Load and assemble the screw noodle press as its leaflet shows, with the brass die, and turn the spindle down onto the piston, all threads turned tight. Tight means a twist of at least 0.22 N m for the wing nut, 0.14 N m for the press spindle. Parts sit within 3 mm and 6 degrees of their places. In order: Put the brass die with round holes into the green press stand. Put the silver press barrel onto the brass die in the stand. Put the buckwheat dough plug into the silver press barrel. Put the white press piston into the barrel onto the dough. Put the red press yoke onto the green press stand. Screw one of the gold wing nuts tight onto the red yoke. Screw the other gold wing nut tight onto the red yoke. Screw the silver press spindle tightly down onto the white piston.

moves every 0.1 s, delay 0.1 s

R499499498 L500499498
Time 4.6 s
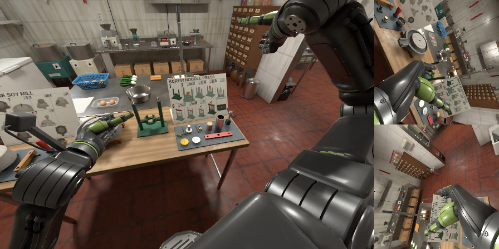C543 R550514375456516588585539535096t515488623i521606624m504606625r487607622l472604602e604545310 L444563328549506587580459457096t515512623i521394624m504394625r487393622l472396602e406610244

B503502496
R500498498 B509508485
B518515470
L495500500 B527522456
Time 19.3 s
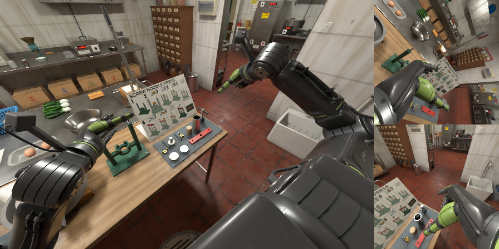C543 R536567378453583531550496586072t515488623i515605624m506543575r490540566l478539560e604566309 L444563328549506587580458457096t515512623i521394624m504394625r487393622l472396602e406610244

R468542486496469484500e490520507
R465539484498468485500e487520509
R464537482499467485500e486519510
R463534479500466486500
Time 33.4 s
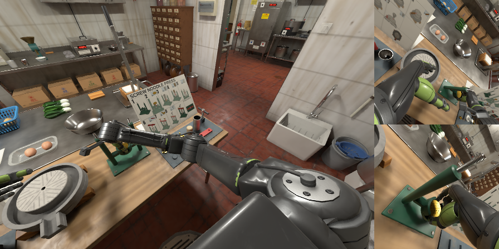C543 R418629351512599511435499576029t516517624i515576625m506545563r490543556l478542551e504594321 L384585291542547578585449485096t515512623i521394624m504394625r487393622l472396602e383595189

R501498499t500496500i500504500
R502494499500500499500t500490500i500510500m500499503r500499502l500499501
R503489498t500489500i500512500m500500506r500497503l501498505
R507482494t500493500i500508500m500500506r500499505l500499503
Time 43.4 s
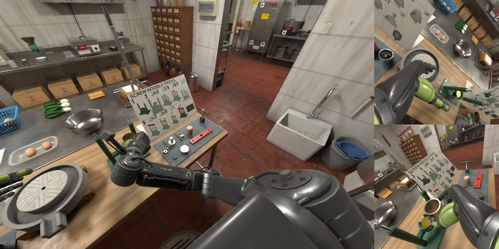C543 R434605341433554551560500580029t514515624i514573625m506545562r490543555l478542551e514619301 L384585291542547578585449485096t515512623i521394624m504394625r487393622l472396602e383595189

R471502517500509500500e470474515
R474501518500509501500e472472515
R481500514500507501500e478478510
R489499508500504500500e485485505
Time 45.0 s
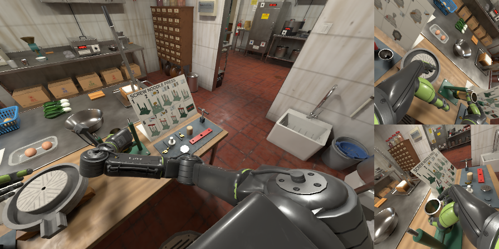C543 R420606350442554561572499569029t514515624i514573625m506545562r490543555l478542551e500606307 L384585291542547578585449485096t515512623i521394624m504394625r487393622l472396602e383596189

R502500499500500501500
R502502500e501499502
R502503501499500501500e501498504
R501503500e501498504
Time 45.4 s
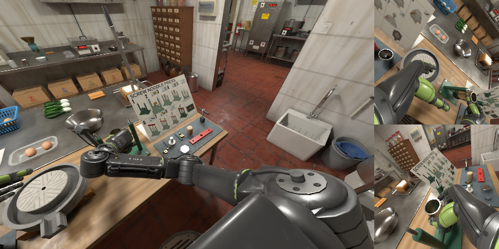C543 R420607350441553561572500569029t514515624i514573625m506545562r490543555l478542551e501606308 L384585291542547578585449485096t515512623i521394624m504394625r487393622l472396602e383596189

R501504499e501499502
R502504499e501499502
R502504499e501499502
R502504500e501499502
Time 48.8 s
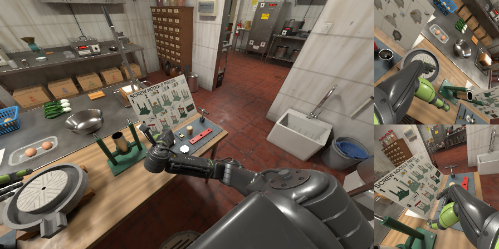C543 R467613358443554561574501568042t515508624i515586626m506543574r490540566l479539559e544619310 L384585291542547578585449485096t515512623i521394624m504394625r487393622l472396602e383596189

R546510524500508500500e537496501
R546509525500508500500e537493502
R545509525500507500500e535492500
R544509524500507500500e533491498
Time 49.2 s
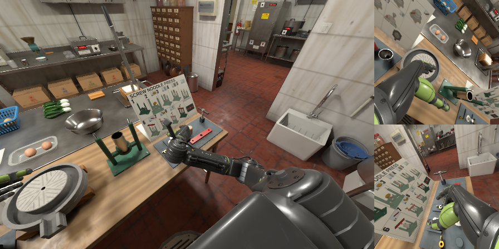C543 R484617368449554567580501560042t515508624i515586626m506543574r490540566l478539559e557617310 L384585291542547578585449484096t515512623i521394624m504394625r487393622l472396602e382595189

R543511524500507499500e530490497
R539513524500507499500e525491497
R531516522500506500500e518494497
R522518520499504500500e512496497
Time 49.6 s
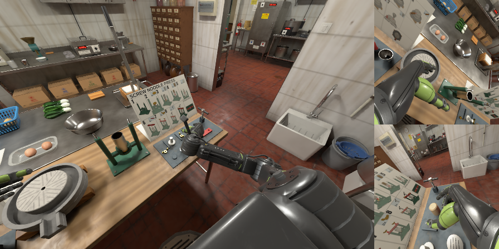C543 R503623380457555572586501551042t515508624i515586626m506543574r490540566l478539559e572613308 L384585291542547578585449485096t515512623i521394624m504394625r487393622l472396602e382595189

R514514515500503500500e506498498
R509510508
R504505503
hold
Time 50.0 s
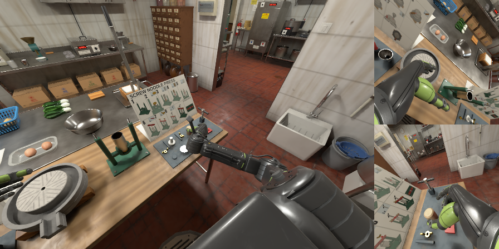C543 R507629385459555573587501549042t515508624i515586626m506543574r490540566l478539559e574612307 L384585291542547578585449485096t515512623i521394624m504394625r487393622l472396602e382596189

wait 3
R501499499
R500501501
R498505504
R496509508
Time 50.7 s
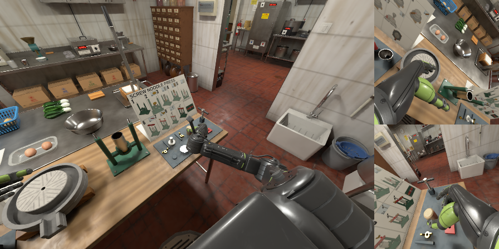C543 R507629385459555573587501549042t515508624i515586626m506543574r490540566l478539559e573613308 L384585291542547578585449485096t515512623i521394624m504394625r487393622l472396602e382595189

R494514511
R493516513
R493515512
R495512510
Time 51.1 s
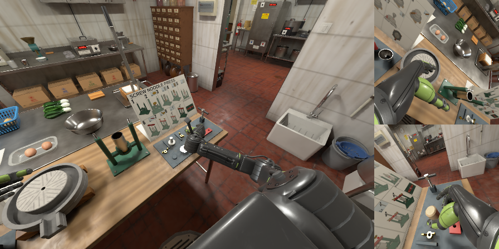C543 R504635391459555573587501549042t515508624i515586626m506543574r490540566l478539559e568615308 L384585291542547578585449485096t515512623i521394624m504394625r487393622l472396602e382595189

R496510507
R498505504
R500501501
R500499500
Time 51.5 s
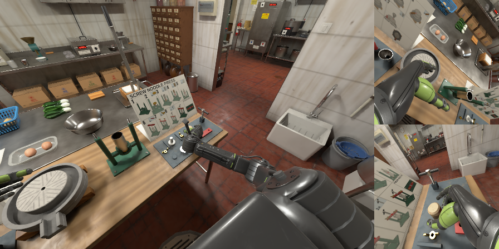C543 R502639394459555573587501549042t515508624i515586626m506543574r490540566l478539559e565615308 L384585291542547578585449485096t515512623i521394624m504394625r487393622l472396602e382595189

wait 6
Rt500504500i500495500
hold
Rt500504500
Rt500504500i500495500
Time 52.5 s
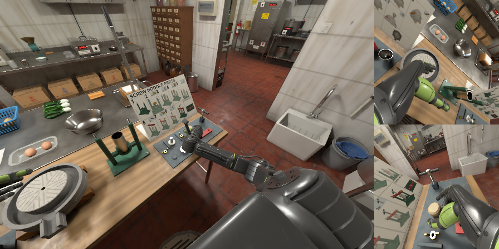C543 R502639394459555573587501549037t515511625i515582626m506543574r490540566l478539559e565615309 L384585291542547578585449485096t515512623i521394624m504394625r487393622l472396602e382595189

Ri500495500
Rt500503500i500495500
Rt500504500i500495500
Rt500504500i500494500
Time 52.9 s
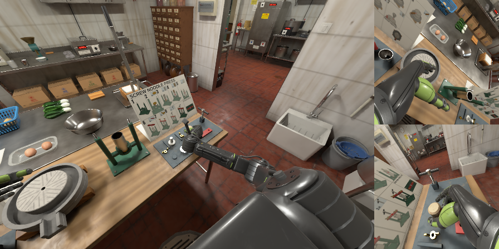C543 R502639394459555573587501549031t515514624i515577626m506543574r490540566l478539559e565615309 L384585291542547578585449485096t515512623i521394624m504394625r487393622l472396602e382595189

Rt500504500i500494500
Rt500504500i500494500
Rt500504500i500494500
Rt500505500i500497500
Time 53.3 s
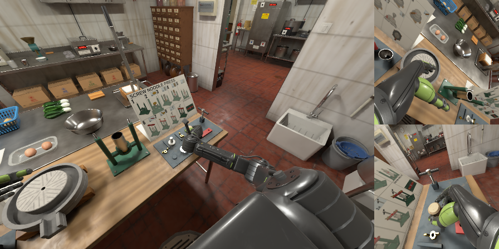C543 R502639394459555573587501549024t515519625i515571626m506543574r490540566l478539559e565615309 L384585291542547578585449485096t515512623i521394624m504394625r487393622l472396602e382595189

Rt500503499i500496499
Rt500509498i501491497m500500498r500501498l500501498
Rt501514497i502485496m500500497r500500497l501500497
Rm500500497l501501497
Rt501515497m500500497r500500497l501501497
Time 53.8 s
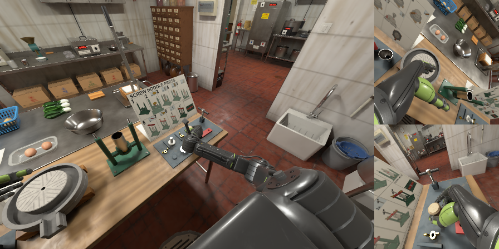C543 R502639394459555573587501549020t515520624i515568625m506543571r490540563l479540557e565615308 L384585291542547578585449485096t515512623i521394624m504394625r487393622l472396602e382595189

Rm500500497r500500497
R500497499m500500497l500500498
R500493499i502486496m500500497r500500497l500500498e502496504
R497485497500499500500
R492477492500498500500t502514497m500500497r500501497l500501498
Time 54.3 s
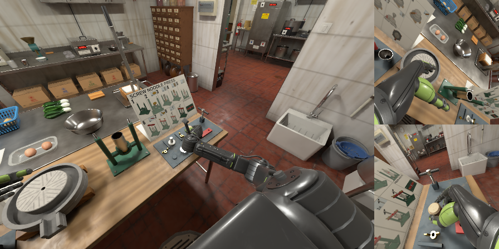C543 R502637393459555573587501549020t514521624i515568625m507543568r490540560l479540554e566614310 L384585291542547578585449485096t515512623i521394624m504394625r487393622l472396602e382595189

R484473485500496500500
R474473477500494500500m500500497r500501498l500501498
R467474472500493500500e485503504
R464474471500493500500e481503505
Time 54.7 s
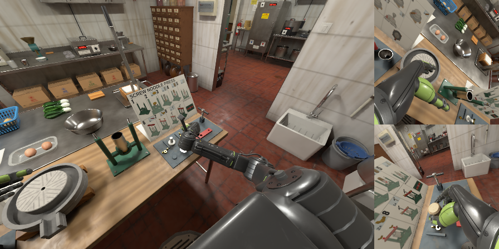C543 R495628387455555570584501554020t515521624i515568625m507543565r491541558l479541552e563615310 L384585291542547578585449485096t515512623i521394624m504394625r487393622l472396602e382596189

R464474471500492500500m500501499r499501499e478503504
R464475470500492500500e476503504
R465475470500492501500e474502504
R465475470500492501500e471501504
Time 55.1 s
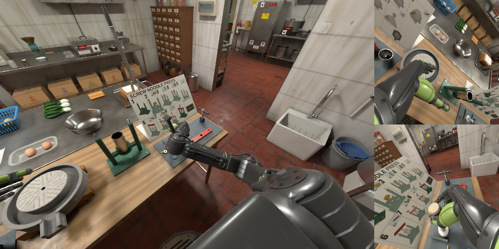C543 R476616373446555564577501564020t515521624i515568625m507544563r490542556l478541551e551616313 L384585291542547578585449485096t515512623i521394624m504394625r487393622l472396602e382595189

R464475470500492500500e468500503
R464475470501492500500e465499503
R464475470501492500500e464497503
R465475471500492500500e463495502
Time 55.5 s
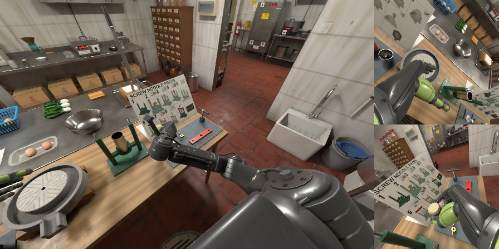C543 R460606360439555557569501573020t515521624i515568625m507544563r490542556l478541551e537615314 L384585291542547578585449485096t515512623i521394624m504394625r487393622l472396602e383595189

R465474471500492500500e462493500
R465475470500492500500e461492499
R466477474500493500500e463490498
R466481480500494501500e466489498
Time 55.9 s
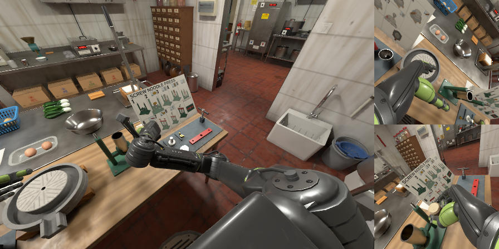C543 R444595347433555550560500580021t515521624i515568625m507544563r490542556l478541551e520612314 L384585291542547578585449485096t515512623i521394624m504394625r487393622l472396602e383595189

R467487491500495501500
R469495503
R471499512
R472502515
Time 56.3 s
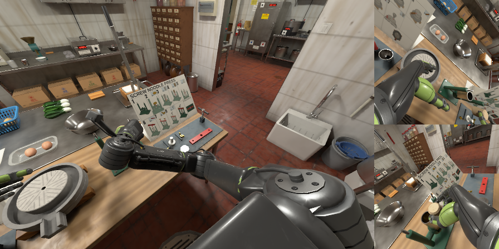C543 R429591345430555546556501583021t515521624i515568625m507544563r490542556l478541551e509608313 L384585291542547578585449485096t515512623i521394624m504394625r487393622l472396602e383595189

R477502514
R484501510e491492502
R492500505
hold
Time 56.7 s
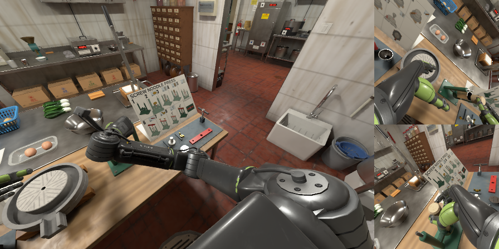C543 R420593350430555546556501583021t515521624i515568625m507544563r490542556l478541551e505604313 L384585291542547578585449485096t515512623i521394624m504394625r487393622l472396602e383595189

hold
R502499500
hold
R501501500
